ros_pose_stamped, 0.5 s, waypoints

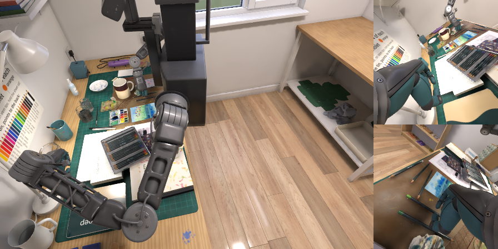R 287 -349 785, 4 -13 -99, -28 95 -14, 7, tips 17 31 106, 18 62 108, 6 44 74, -10 40 66. L 451 330 986, -2 0 -100, -34 94 1, 5, tips 18 -32 106, 18 -62 108, 6 -43 74, -10 -40 66. Base. Camera -42 733 1678, 4 -67 -75, -100 -1 -5
right_pose: {position: {x: 0.2866, y: -0.3487, z: 0.7849}, orientation: {x: -0.144, y: 0.987, z: -0.069, w: 0.008}}
right_gripper: {position: 0.0071}
right_thumb: {thumb_x: 0.0173, thumb_y: 0.0306, thumb_z: 0.1064}
right_index: {index_x: 0.0179, index_y: 0.0617, index_z: 0.1078}
right_middle: {middle_x: 0.0064, middle_y: 0.0438, middle_z: 0.0741}
right_ring: {ring_x: -0.0099, ring_y: 0.0402, ring_z: 0.0660}
left_pose: {position: {x: 0.4513, y: 0.3305, z: 0.9862}, orientation: {x: 0.175, y: -0.985, z: -0.001, w: 0.009}}
left_gripper: {position: 0.0054}
left_thumb: {thumb_x: 0.0181, thumb_y: -0.0319, thumb_z: 0.1057}
left_index: {index_x: 0.0181, index_y: -0.0616, index_z: 0.1080}
left_middle: {middle_x: 0.0064, middle_y: -0.0431, middle_z: 0.0744}
left_ring: {ring_x: -0.0099, ring_y: -0.0401, ring_z: 0.0657}
base: {forward: 0.0000, left: 0.0000, turn_left: 0.000}

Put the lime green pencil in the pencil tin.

right_pose: {position: {x: 0.2866, y: -0.3467, z: 0.7798}, orientation: {x: -0.131, y: 0.989, z: -0.063, w: 0.004}}
right_gripper: {position: 0.0057}
right_thumb: {thumb_x: 0.0173, thumb_y: 0.0316, thumb_z: 0.1064}
right_index: {index_x: 0.0180, index_y: 0.0623, index_z: 0.1076}
right_middle: {middle_x: 0.0064, middle_y: 0.0442, middle_z: 0.0744}
right_ring: {ring_x: -0.0099, ring_y: 0.0402, ring_z: 0.0666}
left_thumb: {thumb_x: 0.0183, thumb_y: -0.0312, thumb_z: 0.1057}
left_middle: {middle_x: 0.0064, middle_y: -0.0433, middle_z: 0.0741}
left_ring: {ring_x: -0.0100, ring_y: -0.0401, ring_z: 0.0658}
base: {forward: -0.0002, left: 0.0000, turn_left: 0.000}
